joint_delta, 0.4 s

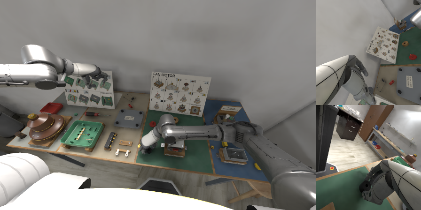R joints 49 27 -81 118 67 -55 -27, 343 93 23, -2 3 -100, -51 86 4, 25, tips 15 31 134, 26 74 135, 7 72 135, -11 44 64. L joints 119 106 -134 134 68 -23 14, 547 383 329, 27 8 -96, -71 69 -14, 21, tips 16 -25 122, 17 -77 124, 7 -47 80, -11 -44 71. Torso joints 789. Base. Head 7 49. Camera 132 13 685, 65 8 -75, 13 -99 0

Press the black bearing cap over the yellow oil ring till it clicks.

R517519521549501484533485t501513497i499493499m500494498r500501497 L500500500500499500501501t500500500i500500500m500500499r500500500 B500500500
